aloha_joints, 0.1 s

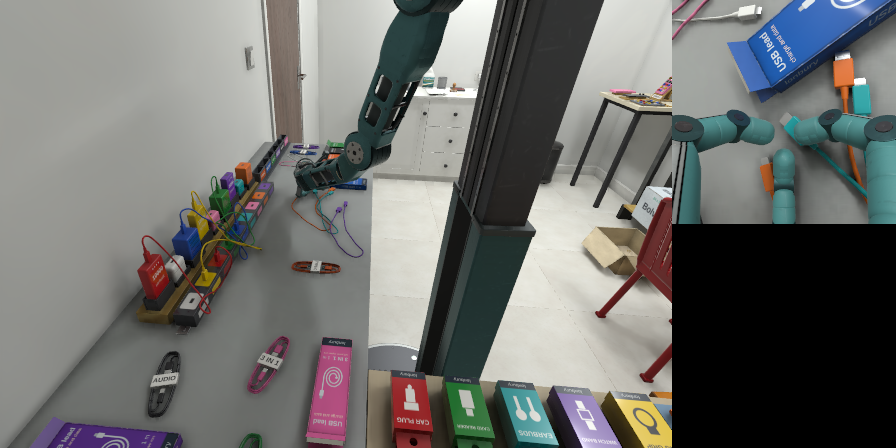R joints 43 14 50 -107 -38 -77, 334 -430 19, -6 -66 -75, -35 72 -60, 20, tips 0 -18 137, 16 9 136, -16 9 136. Torso joints 836. Base. Camera 210 721 580, 3 -85 -53, -100 -4 1
[0.749, 0.236, 0.875, -1.870, -0.666, -1.340, 0.13, 0.000, -0.018, 0.137, 0.016, 0.009, 0.136, -0.016, 0.009, 0.136, 0.836, 0.000, 0.000, 0.000]

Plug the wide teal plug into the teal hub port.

[0.787, 0.166, 1.054, -1.699, -0.572, -1.422, 0.13, 0.000, -0.018, 0.137, 0.016, 0.009, 0.137, -0.016, 0.010, 0.136, 0.836, 0.000, 0.000, 0.000]
